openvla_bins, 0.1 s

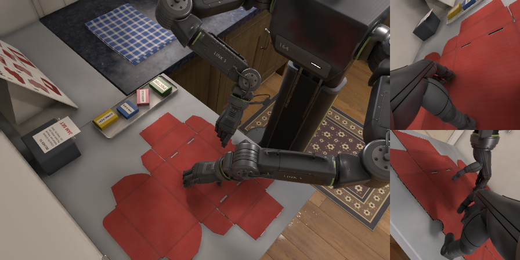R 105 33 990, -9 66 75, -48 63 -61, 25, tips 13 13 90, 13 66 91, 6 37 62, -9 34 56, -18 33 50. L 24 145 909, -5 57 82, 98 20 -9, 80, tips 13 7 103, 18 -86 105, 3 -86 105, -10 -86 102, -24 -85 87. Base. Camera 841, 2 -57 -82

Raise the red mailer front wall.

128 129 129 128 128 128 79 128 128 128 128 128 128 128 128 128 128 128 128 128 128 128 128 128 128 128 128 128 207 128 128 128 128 128 128 128 128 128 128 128 128 128 128 128 128 128 128
